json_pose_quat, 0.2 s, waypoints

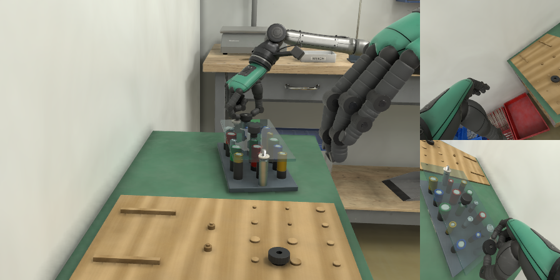R 528 -479 896, -1 -1 -100, 81 59 -1, 22, tips 16 21 107, 17 73 108, 7 44 74, -10 40 66, -21 39 59. L 441 294 1094, 0 1 -100, -100 1 0, 96, tips 15 12 123, 21 -106 124, 4 -106 125, -13 -107 122, -28 -104 102. Base. Camera 603 702 1227, 1 -95 -31, -100 -1 1
{"right": {"position": [0.528, -0.479, 0.896], "rotation": [0.002, -0.452, -0.892, 0.005], "gripper": 0.022, "thumb": [0.016, 0.021, 0.107], "index": [0.017, 0.073, 0.108], "middle": [0.007, 0.044, 0.074], "ring": [-0.010, 0.040, 0.066], "little": [-0.021, 0.039, 0.059]}, "left": {"position": [0.441, 0.294, 1.094], "rotation": [0.001, -0.705, 0.710, 0.004], "gripper": 0.096, "thumb": [0.015, 0.012, 0.123], "index": [0.021, -0.106, 0.124], "middle": [0.004, -0.106, 0.125], "ring": [-0.013, -0.107, 0.122], "little": [-0.028, -0.104, 0.102]}, "base": [0.000, 0.000, 0.000]}

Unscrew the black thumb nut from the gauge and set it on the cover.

{"right": {"position": [0.528, -0.479, 0.897], "rotation": [0.001, -0.450, -0.893, 0.007]}, "left": {"position": [0.441, 0.295, 1.094]}}
